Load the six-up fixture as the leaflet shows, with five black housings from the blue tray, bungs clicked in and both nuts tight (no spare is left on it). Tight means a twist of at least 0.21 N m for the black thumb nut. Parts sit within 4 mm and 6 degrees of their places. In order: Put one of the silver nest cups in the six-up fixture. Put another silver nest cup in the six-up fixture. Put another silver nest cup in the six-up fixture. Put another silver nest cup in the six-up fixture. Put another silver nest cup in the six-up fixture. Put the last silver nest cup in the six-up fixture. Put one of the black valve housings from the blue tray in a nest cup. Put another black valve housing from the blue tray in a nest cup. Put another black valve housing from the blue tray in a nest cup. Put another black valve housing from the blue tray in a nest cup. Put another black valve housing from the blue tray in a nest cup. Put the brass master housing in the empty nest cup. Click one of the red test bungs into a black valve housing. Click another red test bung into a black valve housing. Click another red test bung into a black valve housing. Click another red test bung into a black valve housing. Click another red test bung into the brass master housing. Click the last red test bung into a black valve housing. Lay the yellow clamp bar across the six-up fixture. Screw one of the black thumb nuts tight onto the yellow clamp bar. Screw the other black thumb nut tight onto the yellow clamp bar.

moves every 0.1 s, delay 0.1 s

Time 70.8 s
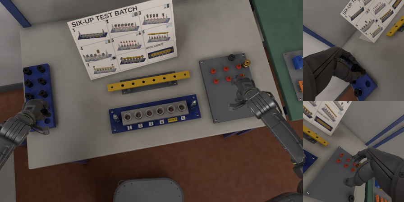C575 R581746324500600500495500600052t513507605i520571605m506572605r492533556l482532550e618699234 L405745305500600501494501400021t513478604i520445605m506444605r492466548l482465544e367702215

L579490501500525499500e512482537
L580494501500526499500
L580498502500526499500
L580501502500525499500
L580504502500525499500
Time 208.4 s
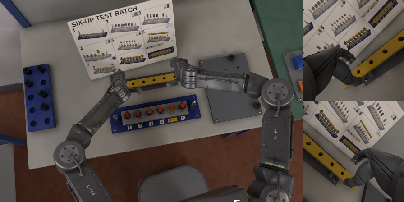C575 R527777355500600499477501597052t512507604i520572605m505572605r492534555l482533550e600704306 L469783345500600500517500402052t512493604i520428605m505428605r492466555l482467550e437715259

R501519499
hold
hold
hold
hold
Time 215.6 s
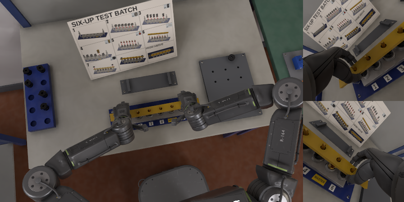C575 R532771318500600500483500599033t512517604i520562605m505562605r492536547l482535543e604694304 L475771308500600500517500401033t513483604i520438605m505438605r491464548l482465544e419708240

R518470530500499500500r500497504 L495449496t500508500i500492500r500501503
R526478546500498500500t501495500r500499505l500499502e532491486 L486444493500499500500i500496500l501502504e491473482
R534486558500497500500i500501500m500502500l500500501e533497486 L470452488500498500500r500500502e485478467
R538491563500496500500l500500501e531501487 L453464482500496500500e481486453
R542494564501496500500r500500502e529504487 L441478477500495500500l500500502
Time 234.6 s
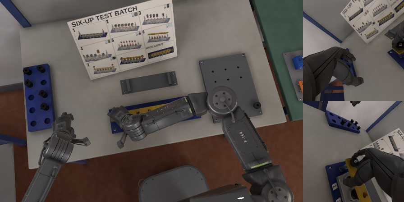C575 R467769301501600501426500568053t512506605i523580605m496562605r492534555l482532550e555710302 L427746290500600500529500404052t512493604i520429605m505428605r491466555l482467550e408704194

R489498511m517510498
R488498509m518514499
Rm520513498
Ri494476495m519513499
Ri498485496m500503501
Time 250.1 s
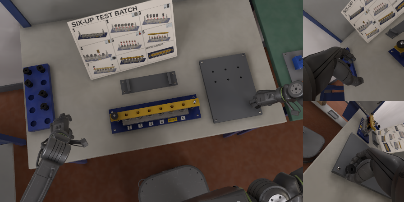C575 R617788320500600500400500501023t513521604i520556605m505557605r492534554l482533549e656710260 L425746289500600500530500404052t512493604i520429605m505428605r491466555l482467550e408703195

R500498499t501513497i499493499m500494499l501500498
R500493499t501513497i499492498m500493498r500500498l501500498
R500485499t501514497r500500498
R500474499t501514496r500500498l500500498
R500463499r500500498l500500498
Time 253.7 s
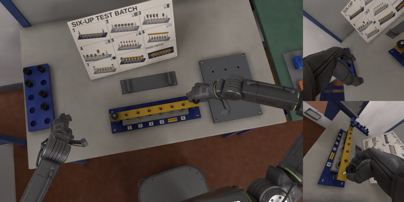C575 R545760319500600500402500517022t512522604i520555605m505556605r491536547l482535543e635699289 L425746289500600500530500404052t512493604i520429605m505428605r491466555l482467550e408703195

Rt501513497m500493498
Rt501513497i499493498
Rt501512497i499494498m500494498
Rt501510497i499495498m500495498
Rt501509498
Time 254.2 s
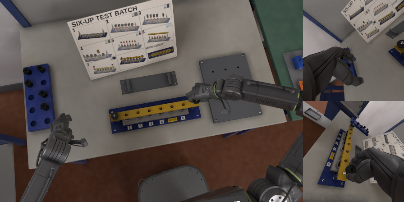C575 R545760319500600500402500517022t512521604i520555605m506556605r491536547l482535543e635699289 L425746289500600500530500404052t512493604i520429605m505428605r491466555l482467550e408703195

R501501500i500496499
R500503501501500501500t502514497i499494499m499494498
R500505502t502519495i499492498m499492497
R500506501
R501507500t502517495
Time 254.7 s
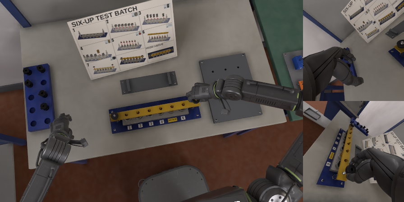C575 R545761320499600501402499517022t512521604i520555605m505556605r491536547l482535543e635699289 L425746289500600500530500404052t512493604i520429605m505428605r491466555l482467550e408703195

R501507499t501515496
R501507499t501514497i499493498m500493498
R500507499t501513497
R500508499t501512497m500494498
R500509499t501511497i499494498
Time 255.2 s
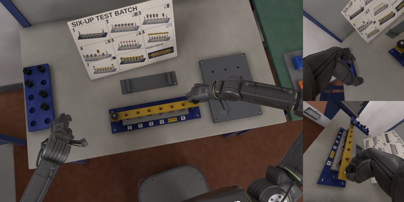C575 R545764320499600501402499517022t512521605i520555605m505556606r491536547l482535543e635700289 L425746289500600500530500404052t512493604i520429605m505428605r491466555l482467550e408703195

R501509499t501510498i499495499m500495498
R501509499t501509498
R501507499t501510498
hold
hold
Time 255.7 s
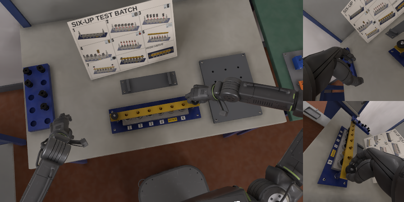C575 R545767320499600501402499517022t513520605i520555605m505556605r491536547l482535543e634702290 L425746289500600500530500404052t512493604i520429605m505428605r491466555l482467550e408703195

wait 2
R501501499t500505499i500497499m500498499
R501500499t499500500i500499500m500500501
R501499499t500499500i500501500m500501500
R502499499t500498500i500502500m500502500
R507500499t500498500i500503500m500502500e503498497
R513500500499500499500t500497500i500503500m500503500e506499495
R517500507t500493500i499510500m500509500r500499503l500500502e507499494
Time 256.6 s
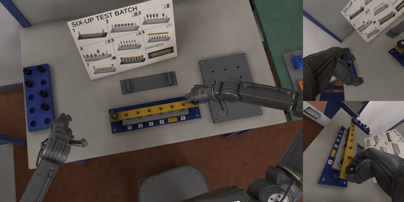C575 R545767320499600501402499517027t512518605i520557606m505558605r491536547l482535543e634702289 L425746289500600500530500404052t512493604i520429605m505428605r491466555l482467550e408703195

R520500514t500488500i499515499m500514499l500499503
R523501516i498514498m500514498r500498506l500498505
R524500514i498509498m500508499
R524500504i498502499m500501500r500500503l500500502
R522500493i499499500m500497501r500500502l501500501
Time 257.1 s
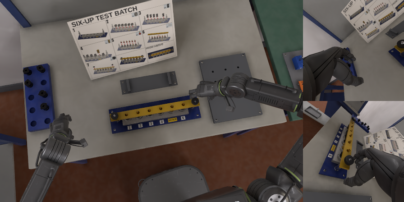C575 R553767325500600500402500517059t512506605i519579604m505576605r491534553l482533548e639703286 L425746289500600500530500404052t512493604i520429605m505428605r491466555l482467550e408703195

R517500482i500496501l501500501
R510500474i500495501r500500502
R502500469i503493502m500499500l500500501
R494500466i506493501r500500501l500500501
R486500472
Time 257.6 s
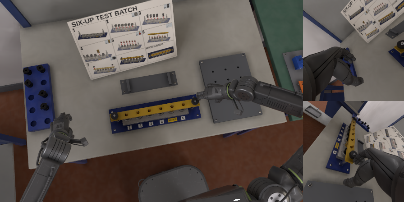C575 R559767320500600500402500519054t512505605i515572605m505573606r491534555l482533549e644704280 L425746290500600500530500404052t512493604i520429605m505428605r491466555l482467550e408703195

R481501481i502499500m502504500
R479502494i501501500m502507500e487495515
R480502505i500501500m502509501e482493519
R485501516m501511501
R491501524m500511501
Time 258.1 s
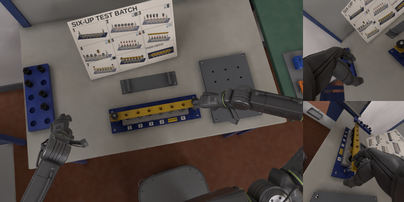C575 R552767313500600500401500517052t512506605i520572605m507567604r491534555l482533550e640702284 L425746289500600500530500404052t512493604i520429605m505428605r491466555l482467550e408703195

R499500530m497512501
R507501534
R514501526m495498500
R519500517i497494501m498495500
R521500504i497491501m499494500
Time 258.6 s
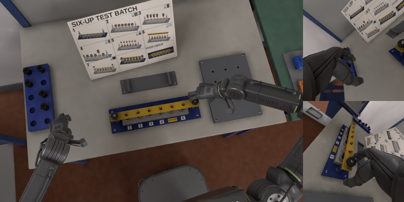C575 R552768323500600500401500517062t512506605i522580604m506580605r491534555l482533550e638703287 L424746289500600500530500404052t512493604i520429605m505428605r491466555l482467550e408703195

R520499493i499489501m500495500
R515499483i500489501m501497500
R508499475i501491500
R500500471
R493500471i501502500
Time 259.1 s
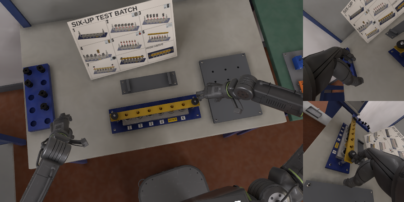C575 R559768321500600500402500518053t512505605i519568606m505573605r491534555l482533550e643704282 L425746289500600500530500404052t512493604i520429605m505428605r491466555l482467550e408703195

R487501475i501505500
R482501481e492495509
R480502493m502508501
R480502504m501509501
R485501516i500501500m500510501
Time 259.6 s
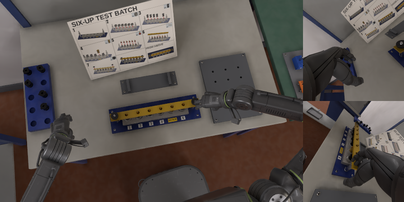C575 R555767312500600500402500518051t512506605i520572605m506567604r491534555l482533550e643703281 L426746289500600500530500404052t512493604i520429605m505428605r491466555l482467550e408703195

R491501524m499510501
R500500530m498510501
R508501532m495502500
R515500525m497497500
R519500517i497494501m498495500
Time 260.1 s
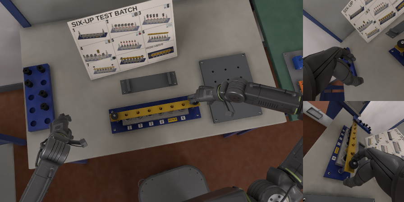C575 R551768320500600499401500517061t512506605i522578605m506580605r491534555l482533550e638703287 L425746289500600500530500404052t512493604i520429605m505428605r491466555l482467550e408703195

R521499505i497490501m500495500
R520500494i498488501m500495500
R515500483i500488501
R509500475i501491500
R501500471i501495500
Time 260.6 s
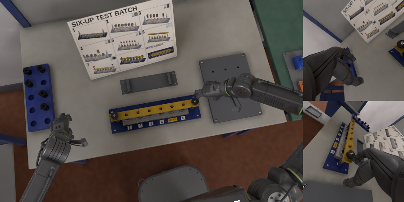C575 R558768323500600500402500518054t512505605i518571605m505573605r491534555l482533550e642704283 L425746289500600500530500404052t512493604i520429605m505428605r491466555l482467550e408703195

R494499472i501501500
R493500479i501505500
R494501486m502504500
Rm502507501
Rm502508501
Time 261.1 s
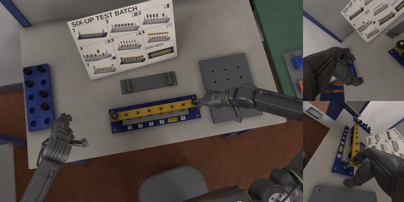C575 R557768314500600501402499518052t512506605i520571605m504568605r491534555l482533550e644704280 L425746289500600500530500404052t512493604i520429605m505428605r491466555l482467550e408703195

Ri500501500m502508501
Rm502509500
hold
R498501499m500508500
R493501497
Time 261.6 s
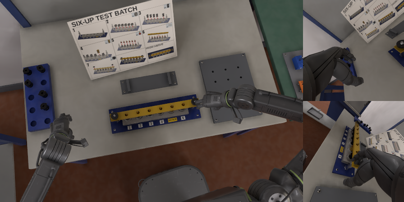C575 R557768313500600500402500517054t512506605i520572605m507571605r491534555l482533550e644704280 L425746289500600500530500404052t512493604i520429605m505428605r491466555l482467550e408703195

R487501496m499508501e491495510
R483501500e486494515
R483500507m498508501
R487500517m498505500
R492499524
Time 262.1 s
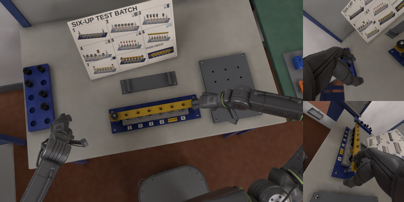C575 R553768313500600500401500517056t512506605i520573605m507575606r491534555l482533550e641703283 L425746289500600500530500404052t512493604i520429605m505428605r491466555l482467550e408703195

R500499529m497501500
R508500529m497496500
R514500524m498494500
R519500517i498493501m500494500
R521500506i497489501
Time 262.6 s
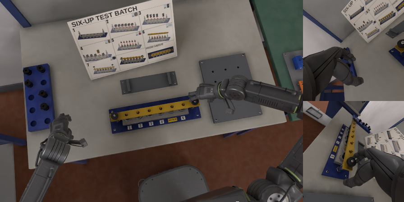C575 R552768323500600500401500517061t512505605i521581604m504576606r491534555l482533550e638703286 L425746289500600500530500404052t512493604i520429605m505428605r491466555l482467550e408703195

R521500495i498487501
R516500483i500487500
R509499475i501491500
R500499471
R493499472i501503500
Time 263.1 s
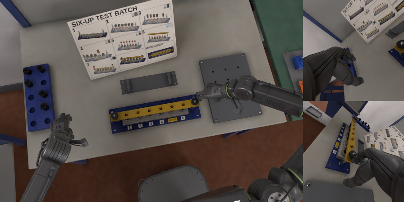C575 R558768321500600500402500518053t512505605i519568605m505573606r491534555l482533550e643704282 L425746289500600500530500404052t512493604i520429605m505428605r491466555l482467550e408703195

R487500476i501505500e498496502
R482501482i501505500m502505500
R480502492i500503500m502508500
R481502504m502510500
R485501516m502511501
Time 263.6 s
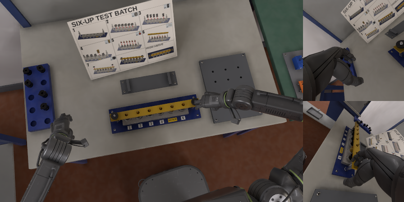C575 R554768312500600500402500518051t512506605i520572605m506566604r491534555l482533550e642703283 L425746289500600500530500404052t512493604i520429605m505428605r491466555l482467550e408703195

R491501525m500512501
R499500531m498513501
R506500535m495514501
R512501535m492509500
R518502526m492498501
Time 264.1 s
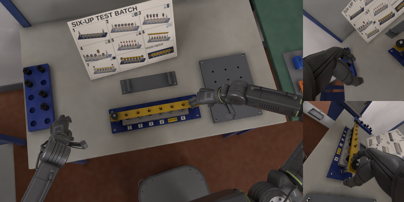C575 R551768318500600500401500515060t512506605i522574605m511582605r491534555l482533550e638703286 L425746288500600501530501405052t512493604i520429605m505428605r491466555l482467550e408703195

R522501514m497494501
R522501502i489487502m500492500
R521501488i489478503m501493500
R520500479i488471504
R513500470i490464505e514499483
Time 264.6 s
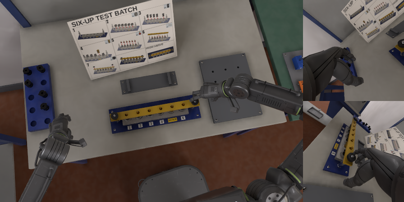C575 R556768322500600500401500516068t512505605i527596600m505575605r491534555l482533550e641705284 L424746289500600500530500405052t512493604i520429605m505428605r491466555l482467550e408703195

R505502465i493457505m502498500
R491504468i497455502m502499500
R481506478i500455499m503501500
R476506496i502479498m501501500
R478501511i503512502
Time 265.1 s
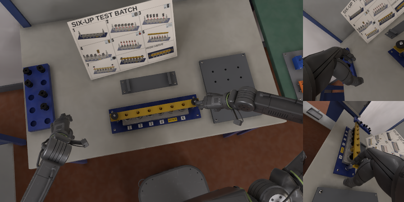C575 R556768311499600501402499518045t512505605i515555603m505572605r491534555l482533550e644704280 L426746289500600500529500404052t512493604i520429605m505428605r491466555l482467550e408703195

R486499521i503521503
R494498524i503518502
R493498523i502509500m499506500
R488499522m496508501
R487499520i500505500m494509501
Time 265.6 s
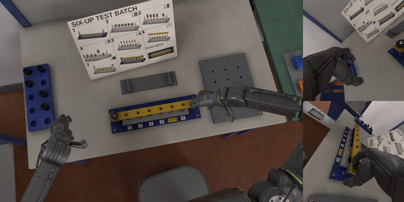C575 R550769314501600499401501516049t512506605i520568605m511566605r491534555l482533550e638704286 L425745288500600501530501404052t512493604i520429605m505428605r491466555l482467550e408703195

Rm493504500
Rm498500500
Rm500498500
Rm501497500
hold
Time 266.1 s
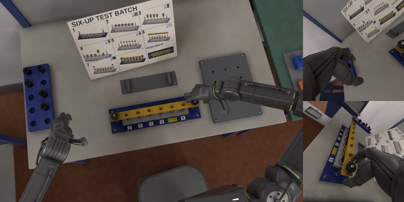C575 R547769320500600500401500517056t512505605i520573605m505575606r491534555l482533550e635703289 L425746290500600500530500404052t512493604i520429605m505428605r491466555l482467550e408703195

R500501501500499500500t500502500i500497500m500498500
R498502500500490500500t500508500i500492500m500493500
R497502498500480500500t500512500i500488500m500488500
R498501497500470500500t500511500i500488500m500488500
R499500498500465501500t500510500i500488500m500487500e486507511
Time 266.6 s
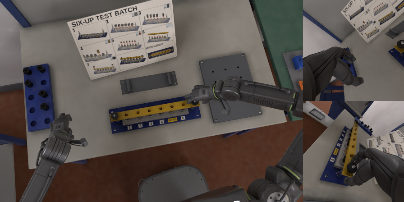C575 R547769320500600500400500509043t512511605i520566605m505567606r491534555l482533550e634704290 L425746289500600500530500404052t512493604i520429605m505428605r491466555l482467550e408703195

R500500499500465501500t500510500i500498500m500500499
R500499500500468501500t500510500i500502500m500501499
R501500499500475501500t501501499i499496499m500496498
R501499500500482501500t501507497i499491498m500490498r500500499l500500499
Rt502517493i498485496m500485496r500500497l501500498
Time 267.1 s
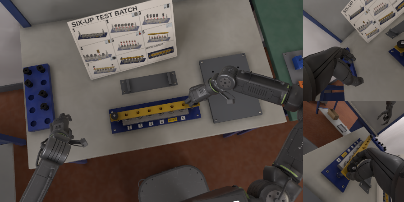C575 R546769320500600500406500466025t513524605i520560606m505562605r491534555l482533550e629706294 L425746289500600500530500404052t512493604i520429605m505428605r491466555l482467550e408703195

Rt502520492i498486496m500486495
R502499500t501522491i498487496m500486495l501501498
R503499500500501500500r500500498l501500498
R503499500500508500500r500500498
R503499499500516500500r500500498l500500498
